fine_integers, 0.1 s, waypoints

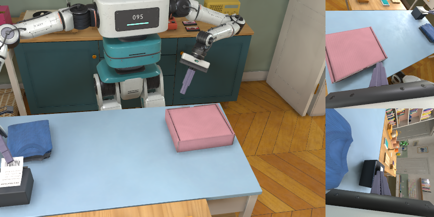R 535 -599 864, 86 31 -40, 45 -8 89, 0. L 351 161 902, 30 -46 -83, -41 -85 32, 0. Base. Camera 1492 -381 1788, -73 29 -62, 33 94 4
53501,-59929,86408,15088,16928,13003,46,35087,16074,90191,26236,-4864,5572,0,0,0,0

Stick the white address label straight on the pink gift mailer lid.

53663,-59965,87032,15115,16945,12977,457,35084,16084,90189,26159,-4897,5577,416,2,-6,0
